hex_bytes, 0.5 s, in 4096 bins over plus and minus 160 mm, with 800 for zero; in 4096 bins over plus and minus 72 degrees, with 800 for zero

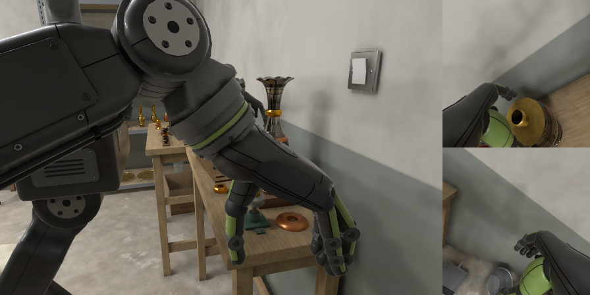R 56 185 239, 0 100 0, 100 0 7, 69, tips 15 5 125, 21 89 126, 4 89 125, -12 90 122, -27 89 109. L 118 241 1060, -1 100 -1, -95 -1 -32, 96, tips 15 12 123, 24 -106 124, 6 -106 125, -10 -41 65, -21 -39 58. Base. Camera 429, -1 30 96, 100 2 0

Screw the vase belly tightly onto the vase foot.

7FD8058038008008004678008008008008008008008008008008008008008008008027FE7FE7FC80121400080080080080080080080080080080080D802800800800800800800
